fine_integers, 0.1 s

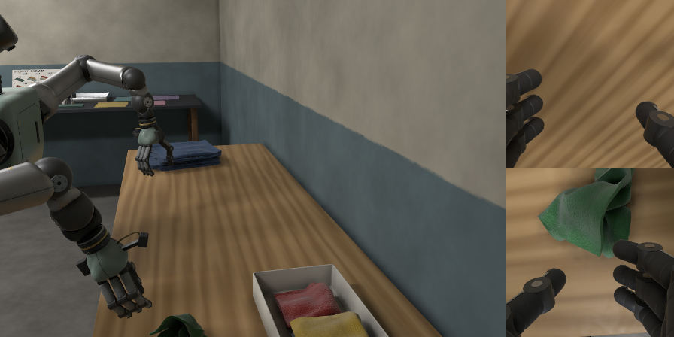R 406 -415 136, 44 7 -89, -5 -99 -10, 40, tips 0 -30 145, 23 28 147, 0 28 147, -23 28 147. L 456 330 199, 17 0 -98, 81 57 14, 79, tips 0 49 145, 23 -48 147, 0 -48 147, -23 -48 147. Base. Camera 482 -1301 674, 18 94 -29, 98 -19 0
40647,-41514,13551,-29772,1060,-6911,3980,0,-2976,14514,2303,2776,14664,0,2774,14657,-2303,2808,14680,45640,32967,19940,13894,26408,1218,7911,0,4908,14523,2303,-4764,14665,0,-4773,14678,-2303,-4774,14659,0,0,0

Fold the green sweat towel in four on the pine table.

39604,-41097,12362,-29752,-54,-7138,4027,0,-2931,14530,2303,2796,14671,0,2809,14664,-2303,2804,14695,45637,32959,19950,13889,26402,1218,7958,0,4923,14516,2303,-4769,14655,0,-4783,14673,-2303,-4783,14655,4,-16,2
